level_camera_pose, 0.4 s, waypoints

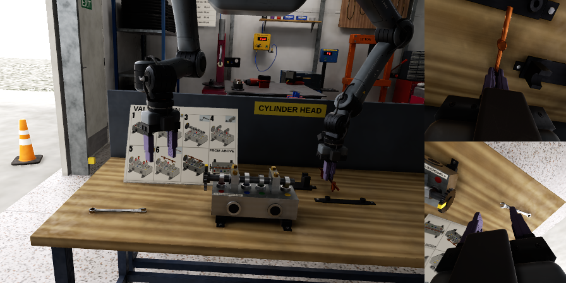R -130 292 844, 0 100 0, -79 0 -62, 60. L 457 453 1128, 0 100 0, -100 0 1, 7. Base. Camera 495, 1 28 96, 100 -4 0
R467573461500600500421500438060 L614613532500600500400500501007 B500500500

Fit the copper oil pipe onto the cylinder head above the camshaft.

R468573461 L597583520500600500407499536000
